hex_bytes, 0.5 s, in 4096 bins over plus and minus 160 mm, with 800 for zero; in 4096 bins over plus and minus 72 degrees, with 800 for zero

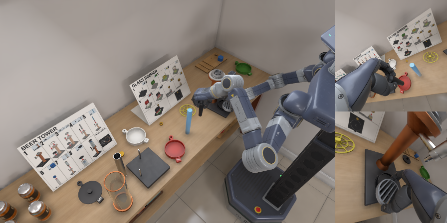R 409 1129 1028, 1 100 0, -28 0 96, 76, tips 15 1 125, 24 92 126, 6 92 125, -11 42 56, -22 42 51. L 164 817 743, 0 100 0, 87 0 -50, 15, tips 16 -31 124, 25 -60 125, 7 -61 125, -10 -43 56, -22 -42 51. Base. Camera 1196, 0 76 65, 100 0 0

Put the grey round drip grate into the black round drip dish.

8418458167FF80381F5D28008008008008008008008008008008008008008008008068067FC800800800FE6800800800800800800800800800800800800800800800800800800
